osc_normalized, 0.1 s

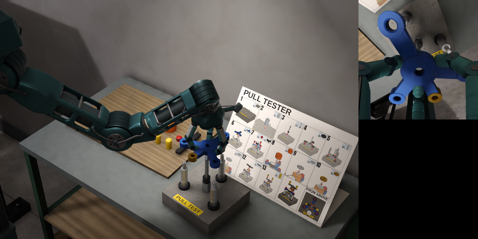R 445 -385 243, 0 0 -100, -91 -41 0, 49, tips 0 -32 151, 30 18 151, -27 15 151. Base. Camera -565 -1063 1271, 63 49 -61, 61 -80 -1

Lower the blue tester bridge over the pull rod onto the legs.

[-0.002, 0.003, -0.032, 0.000, 0.000, 0.015, 0.54, 0.000, 0.000, 0.000, 0.000, 0.000, 0.000, 0.000, 0.000, 0.000, 0.000, 0.000, 0.000]
